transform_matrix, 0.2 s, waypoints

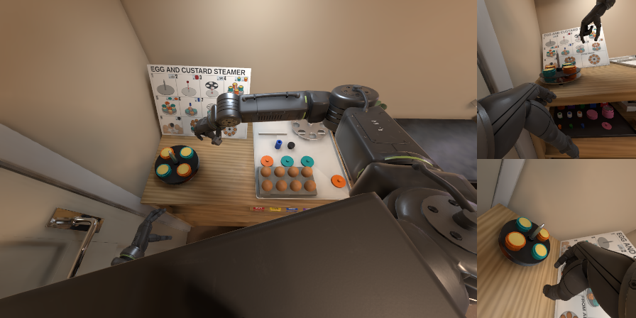R 492 4 149, 4 -3 -100, 59 81 0, 22, tips 13 16 105, 13 65 106, 5 37 62, -9 33 55, -18 33 50. L 265 217 8, 27 -57 -78, -96 -9 -27, 81, tips 13 10 103, 18 -89 104, 3 -90 105, -11 -90 102, -24 -88 86. Base. Head -15 60. Camera 117 -17 630, 48 -13 -87, -26 -97 0
right matrix: -0.806 0.590 0.041 0.492 0.590 0.807 -0.029 0.004 -0.050 0.001 -0.999 0.149; gripper: 0.022; thumb: 0.013 0.016 0.105; index: 0.013 0.065 0.106; middle: 0.005 0.037 0.062; ring: -0.009 0.033 0.055; little: -0.018 0.033 0.050
left matrix: -0.082 -0.960 0.268 0.265 -0.815 -0.090 -0.572 0.217 0.573 -0.266 -0.775 0.008; gripper: 0.081; thumb: 0.013 0.010 0.103; index: 0.018 -0.089 0.104; middle: 0.003 -0.090 0.105; ring: -0.011 -0.090 0.102; little: -0.024 -0.088 0.086
base: 0.000 0.000 0.000
head: -0.260 1.047

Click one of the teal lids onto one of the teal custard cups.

right matrix: -0.807 0.590 0.025 0.473 0.589 0.807 -0.025 -0.057 -0.035 -0.005 -0.999 0.135; gripper: 0.016; thumb: 0.014 0.022 0.104; index: 0.014 0.058 0.105; middle: 0.005 0.037 0.060; ring: -0.009 0.034 0.054; little: -0.018 0.033 0.049
